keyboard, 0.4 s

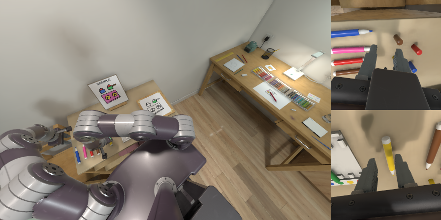R -405 800 186, -14 95 27, -83 3 -55, 35. L -657 747 183, -13 99 8, -32 -12 94, 34. Base. Camera 859, 0 88 48, 100 0 0

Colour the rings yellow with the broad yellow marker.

R> a2 s1
